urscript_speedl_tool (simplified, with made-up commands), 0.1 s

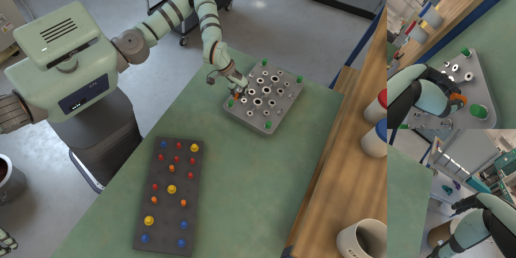R -374 573 115, 0 100 0, 51 0 -86, 81, tips 13 -10 103, 18 89 104, 3 90 105. L 167 802 625, 0 100 -1, -98 0 20, 6, tips 13 -30 104, 20 -49 105, 5 -49 105. Base. Camera 908, 1 86 51, 100 -1 0

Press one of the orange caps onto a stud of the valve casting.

right: speedl(in_tool([0.000, 0.000, 0.000, 0.00, 0.00, 0.00]), a=5)
right: rq_move(0)
right: set_thumb([0.000, 0.000, 0.000])
right: set_index([0.000, 0.000, 0.000])
right: set_middle([0.000, 0.000, 0.000])
left: speedl(in_tool([-0.186, -0.039, 0.002, 0.00, -0.01, -0.37]), a=5)
left: rq_move(255)
left: set_thumb([0.000, 0.000, 0.000])
left: set_index([0.000, 0.000, 0.000])
left: set_middle([0.000, 0.000, 0.000])
set_base([0.000, 0.000, 0.00])
